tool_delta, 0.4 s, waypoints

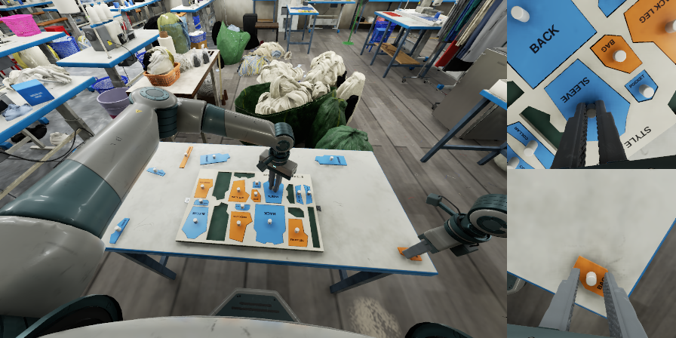R 512 602 171, 0 100 0, 97 0 26, 32. L 82 595 418, 0 100 0, -81 0 59, 13. Base. Head 4 49. Camera 626, 0 75 66, 100 0 0

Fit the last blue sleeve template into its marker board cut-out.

R500500503500499499500 L500500503501499499487 B499500500 E500500
